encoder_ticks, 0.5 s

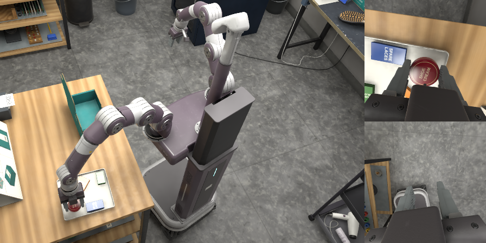R joints 10 39 -12 109 3 34 -12, 509 -261 937, 17 0 -98, 0 -100 0, 44. L joints 95 41 11 86 -12 39 77, -8 659 865, -14 5 -99, 30 95 1, 54. Torso joints 654. Base. Camera -656 839 2400, 39 -44 -81, -61 -78 13
2164,2491,1909,3288,2083,2440,1906,44,3126,2520,2172,3023,1909,2491,2925,54,654,0,0,2048

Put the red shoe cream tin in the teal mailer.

2163,2491,1909,3288,2082,2440,1907,44,3021,2319,2242,3257,1879,2380,2882,51,654,0,0,2048
